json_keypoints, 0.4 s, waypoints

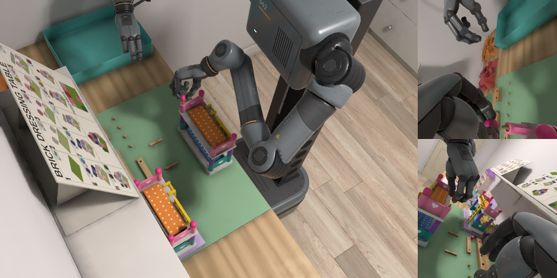R 427 -314 248, 10 32 -94, 27 90 34, 22, tips 17 28 123, 25 66 124, 6 66 124, -13 40 66. L 355 -102 231, 33 24 -91, -68 73 -6, 10, tips 17 -33 123, 25 -59 125, 6 -60 125, -14 -43 57. Base. Camera 763 646 1415, -29 -41 -86, -87 49 6
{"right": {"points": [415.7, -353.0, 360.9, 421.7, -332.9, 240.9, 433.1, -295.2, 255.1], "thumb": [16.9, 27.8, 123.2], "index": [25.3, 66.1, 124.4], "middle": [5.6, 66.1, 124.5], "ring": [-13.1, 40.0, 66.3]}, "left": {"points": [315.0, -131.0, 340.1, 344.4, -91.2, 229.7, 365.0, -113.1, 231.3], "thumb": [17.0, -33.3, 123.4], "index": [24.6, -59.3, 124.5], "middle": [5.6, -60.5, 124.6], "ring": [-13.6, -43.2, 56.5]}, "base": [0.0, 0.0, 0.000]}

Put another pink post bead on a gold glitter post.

{"right": {"points": [415.6, -353.0, 360.9, 421.6, -333.0, 240.9, 433.1, -295.1, 255.1], "thumb": [16.9, 27.5, 122.9], "index": [25.2, 66.2, 124.2], "middle": [5.6, 65.6, 124.4], "ring": [-13.3, 39.8, 66.6]}, "left": {"points": [314.4, -130.9, 329.6, 347.1, -94.9, 219.4, 360.8, -109.5, 220.5], "thumb": [18.0, -43.6, 120.3], "index": [24.6, -55.0, 123.1], "middle": [5.6, -54.4, 121.9], "ring": [-13.5, -43.3, 56.6]}, "base": [0.1, 0.0, 0.000]}
